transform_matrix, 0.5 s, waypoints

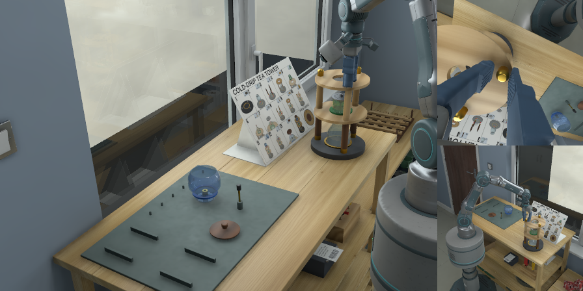R 428 -354 293, 0 -1 -100, -14 99 -1, 29. Base. Camera -195 1255 946, 52 -72 -46, -82 -57 -4
matrix: -0.991 -0.136 0.002 0.428 -0.136 0.991 -0.007 -0.354 -0.001 -0.007 -1.000 0.293; gripper: 0.029
base: 0.000 0.000 0.000

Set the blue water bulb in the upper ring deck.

matrix: -0.991 -0.136 0.002 0.428 -0.136 0.991 -0.007 -0.352 -0.001 -0.007 -1.000 0.292; gripper: 0.032
